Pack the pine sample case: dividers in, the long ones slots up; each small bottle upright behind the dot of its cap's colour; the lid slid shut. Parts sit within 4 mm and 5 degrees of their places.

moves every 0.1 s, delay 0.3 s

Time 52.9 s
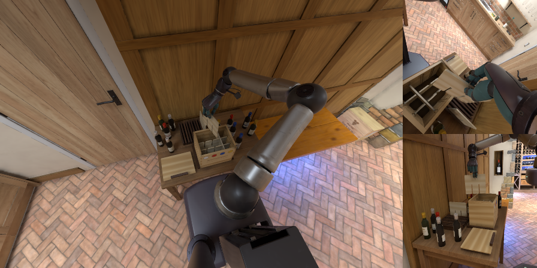C557 R517653379500600500416500446001t515538624i524555625m506555625r490542556l478542551e584575326

hold
hold
hold
hold
R501507497501500501500
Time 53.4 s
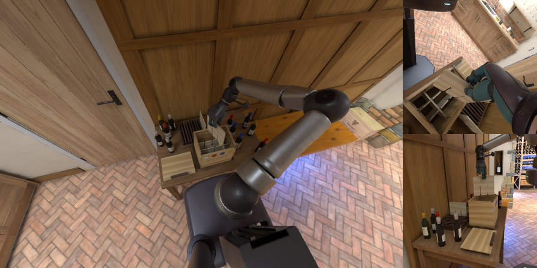C557 R524657367500600500417500444001t515538624i524555625m506555625r490542556l478542551e590572318

R502516497501500502500
R503525497
R502529498501501502500
R501523498501503501500
R500514498500506501500
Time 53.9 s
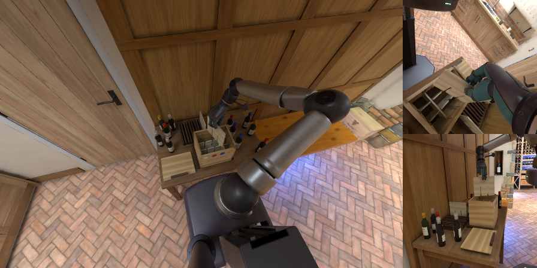C557 R524658366500600500417500444001t515538624i524555625m506555625r490542556l478542551e591573318

R500505498500512500500
R499500499500518500500
R499498499501522500500
R499497499501523500500
R500498499500517500500
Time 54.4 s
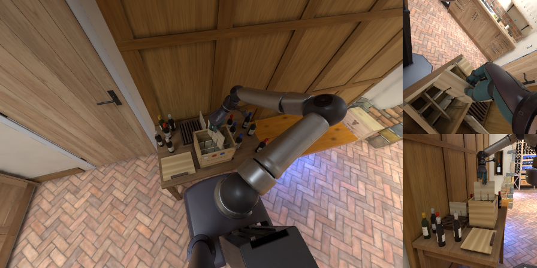C557 R524667366498600500414498448001t515538624i524555625m506555625r490542556l478542551e593577318

R500498499500510500500
R500499499
hold
hold
hold
